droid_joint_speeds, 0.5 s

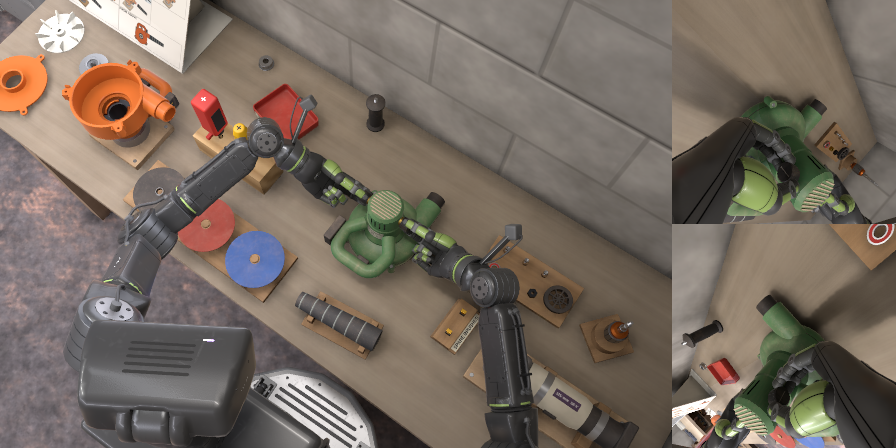R joints 42 36 -46 94 88 -58 118, 518 -37 147, 6 100 0, 25 -2 -97, 15, tips 17 32 124, 24 61 124, 7 63 125, -10 40 59, -21 39 54. L joints 37 30 -28 85 87 -76 101, 524 76 145, -6 -100 0, -29 2 96, 15, tips 15 -31 124, 24 -61 125, 6 -61 125, -10 -40 60, -21 -39 54. Torso joints 450. Base. Camera 92 -218 1363, 27 23 -93, 55 -83 -5

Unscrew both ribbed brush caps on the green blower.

[-0.41, 0.09, 0.00, 0.24, -0.47, 1.13, -1.08, 0.99, -0.001, -0.011, 0.004, 0.000, 0.008, 0.002, -0.001, 0.006, 0.002, -0.002, 0.003, -0.003, -0.001, 0.002, -0.002, 0.52, -0.29, -0.20, -0.97, 0.39, -0.89, 0.85, 0.98, -0.002, 0.020, 0.009, 0.001, -0.012, 0.005, 0.001, -0.009, 0.005, 0.000, -0.002, -0.003, -0.001, -0.002, -0.004, -0.002, 0.000, 0.000, 0.000]
